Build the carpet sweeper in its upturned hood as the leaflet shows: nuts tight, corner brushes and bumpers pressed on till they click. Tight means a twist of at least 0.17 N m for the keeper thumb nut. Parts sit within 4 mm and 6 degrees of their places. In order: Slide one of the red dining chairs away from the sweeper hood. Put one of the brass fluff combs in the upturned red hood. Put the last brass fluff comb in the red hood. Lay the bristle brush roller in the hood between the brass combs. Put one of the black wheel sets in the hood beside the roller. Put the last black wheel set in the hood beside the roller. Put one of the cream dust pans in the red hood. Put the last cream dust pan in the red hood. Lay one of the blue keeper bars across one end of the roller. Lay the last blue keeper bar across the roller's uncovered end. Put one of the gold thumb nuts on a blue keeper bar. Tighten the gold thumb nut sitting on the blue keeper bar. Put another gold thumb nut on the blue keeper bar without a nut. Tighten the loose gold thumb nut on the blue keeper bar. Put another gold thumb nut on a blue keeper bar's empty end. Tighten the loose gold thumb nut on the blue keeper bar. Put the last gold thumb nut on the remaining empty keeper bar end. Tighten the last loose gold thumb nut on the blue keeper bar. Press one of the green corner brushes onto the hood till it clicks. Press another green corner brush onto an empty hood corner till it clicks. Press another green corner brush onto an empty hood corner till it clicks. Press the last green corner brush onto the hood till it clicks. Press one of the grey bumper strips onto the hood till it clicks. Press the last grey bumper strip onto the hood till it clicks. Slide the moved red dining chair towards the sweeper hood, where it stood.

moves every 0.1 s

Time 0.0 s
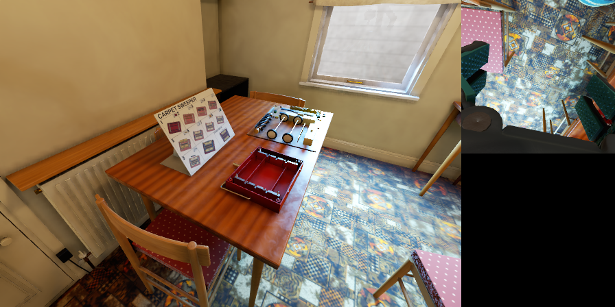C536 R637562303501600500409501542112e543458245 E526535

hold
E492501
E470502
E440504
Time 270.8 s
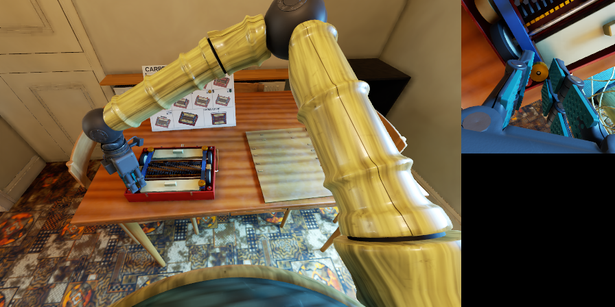C545 R419633342500600500576500435022e528524356 E492544

hold
hold
R500500500500505500500
R500500500500511500500e499497499
R500500500500513500500
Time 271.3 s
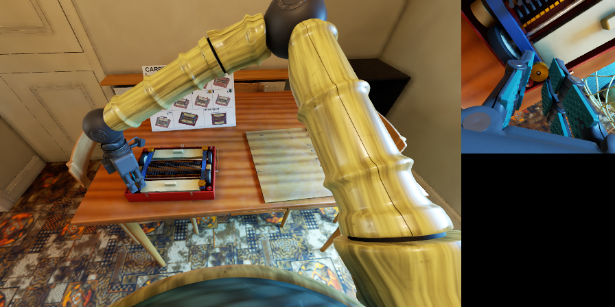C545 R419633342500600500569500428022e528523355 E492544

R500500500500513500500
R500500500500513500500
R500500500500512500500
R500500500500512500500e498497498
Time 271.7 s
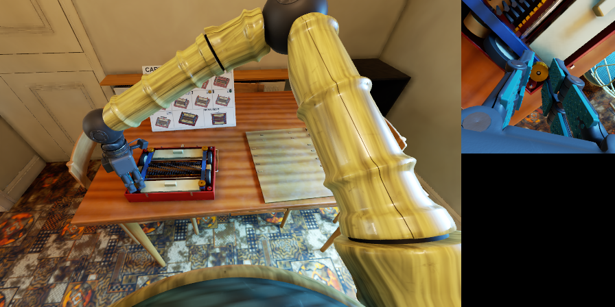C545 R419633343500600500555500416022e526521354 E492544

R500500499500513500500
R500500499500510500500
R500500499500506499500
R500500499499505499500
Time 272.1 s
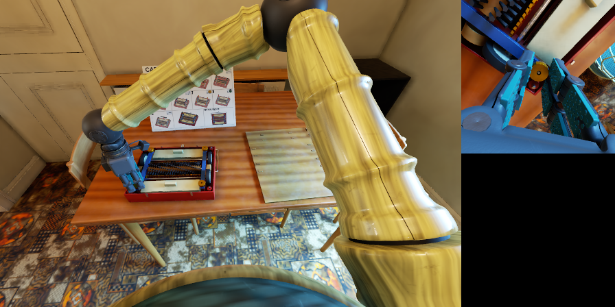C545 R419633343500600501544500410022e526519353 E492544

R501500499499505500500
R501500499500505500500
R501500499500505500500
R501500499500505500500
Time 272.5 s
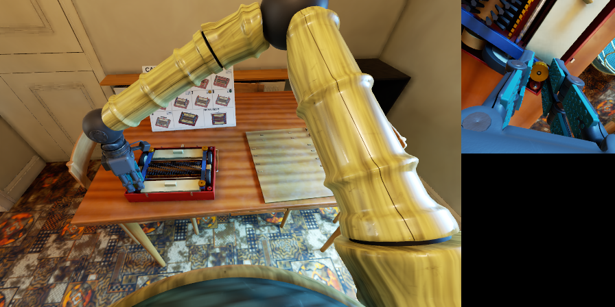C545 R419633343500600500538500407022e525518352 E492544

R501500499500505500500
R500500499499505500500
R499500498499504500500
R499500498500503500500
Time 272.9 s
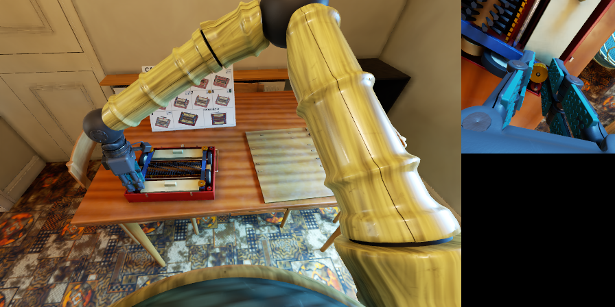C545 R419633343500600500531500405020e525517351 E492544

R499500498500503500500
hold
hold
R500500500500500500500
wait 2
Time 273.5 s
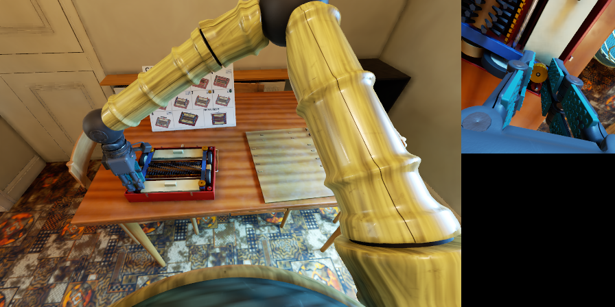C545 R419633343501600501529500404020e524516351 E492544

hold
R499500499500500500510
R499500499500500500509
hold
hold
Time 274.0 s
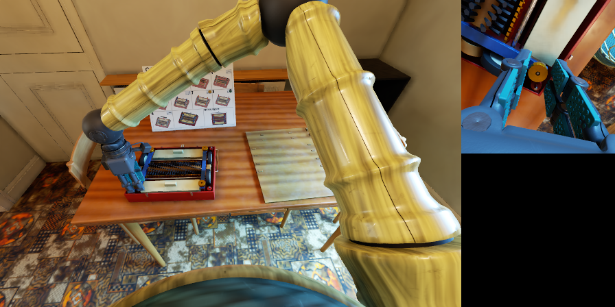C545 R419633343501600501529500404029e524516351 E492544

R500500501500499500500
R500500500500494500500
R499500499500487500500
R499500499500483500500
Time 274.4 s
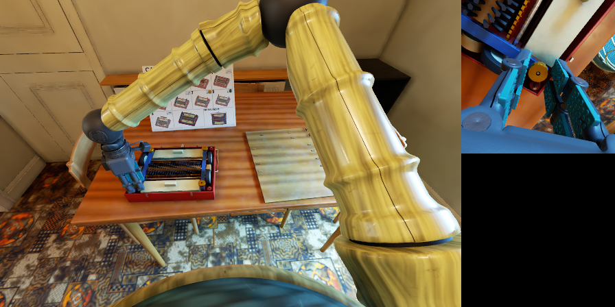C545 R419633343500600500538500408029e525517352 E492544

R500500500500482500500e506511507
R500500500500481500500
R500500500500480500500
R500500499500481500500
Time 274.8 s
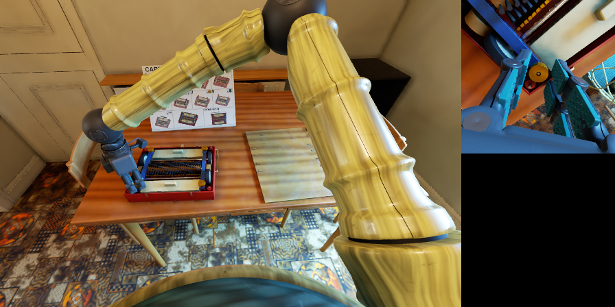C545 R419633343501600500563500423029e526521354 E492544

R500500499500482500500e504509506
R500500500500488500500
hold
hold
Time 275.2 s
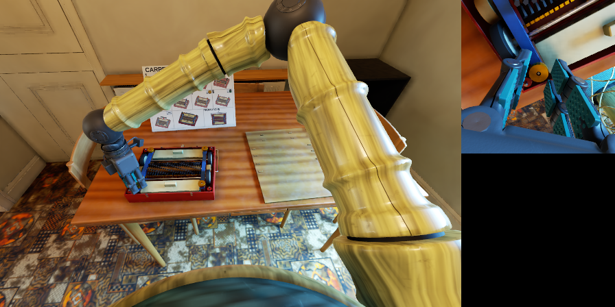C545 R419633342501600500576499435029e527524356 E492544

R500500500500500500471
R500500500
hold
hold
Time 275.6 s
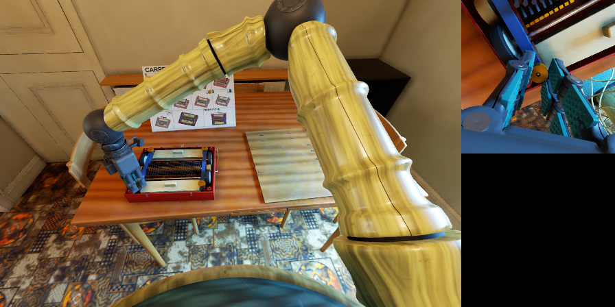C545 R419633343501600500576500435020e527524356 E492544

hold
hold
R499500499500505501500
R499500499500511501500
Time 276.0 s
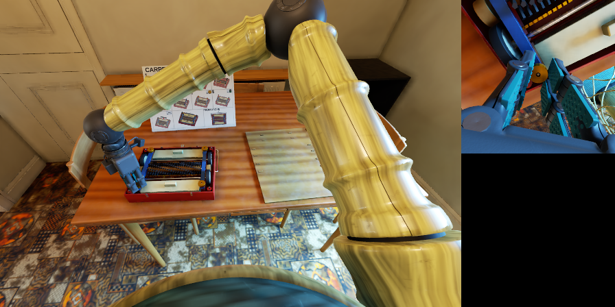C545 R419633343500600500573500432020e527524355 E492544

R499500499500513500500
R499500498500513500500
R500500500500499500500
hold
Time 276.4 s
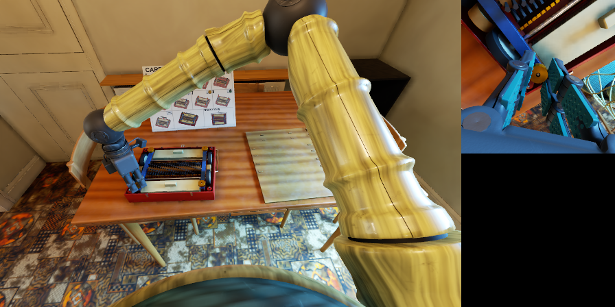C545 R419633343500600500568500427020e527521354 E492544

hold
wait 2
R499500500500500500510
R499500500500500500509
hold
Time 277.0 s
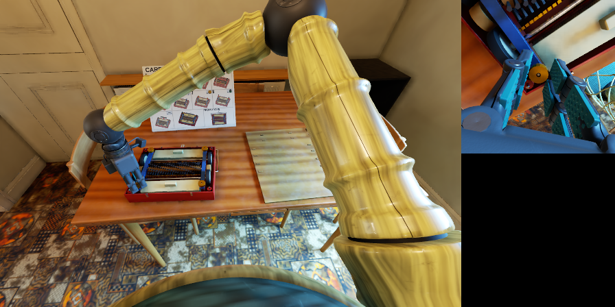C545 R419633343500600500569500427029e527522354 E492544

R500500499
hold
R501493500
R502484500500501500500e507494498
